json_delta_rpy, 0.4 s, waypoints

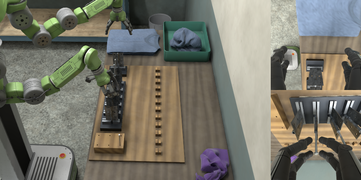R 569 -54 202, 42 0 -91, -1 100 0, 13, tips 18 -15 147, 18 15 147, -18 15 147, -18 -15 147. L 549 478 217, 0 7 -100, 100 0 0, 126, tips 19 74 146, 18 -74 147, -18 -74 146, -18 74 147. Base. Camera 751 -1300 1369, -4 73 -68, 100 5 -2

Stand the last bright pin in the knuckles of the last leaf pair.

{"right": {"position": {"x": 1.9, "y": -4.8, "z": 74.4}, "rotation": {"roll": 0.0, "pitch": 0.0, "yaw": -0.1}, "thumb": {"thumb_x": 0.0, "thumb_y": -0.1, "thumb_z": 0.0}, "index": {"index_x": 0.0, "index_y": 0.1, "index_z": 0.0}, "middle": {"middle_x": 0.0, "middle_y": 0.2, "middle_z": 0.0}, "ring": {"ring_x": 0.0, "ring_y": 0.5, "ring_z": 0.0}}, "left": {"position": {"x": -0.4, "y": 0.0, "z": 0.2}, "rotation": {"roll": 0.0, "pitch": -0.2, "yaw": 0.1}, "thumb": {"thumb_x": 0.0, "thumb_y": 0.2, "thumb_z": -0.1}, "index": {"index_x": 0.0, "index_y": 0.5, "index_z": -0.2}, "middle": {"middle_x": 0.0, "middle_y": 0.0, "middle_z": -0.2}, "ring": {"ring_x": 0.0, "ring_y": 0.0, "ring_z": -0.3}}, "base": {"forward": 0.7, "left": 0.4, "turn_left": 0.0}}
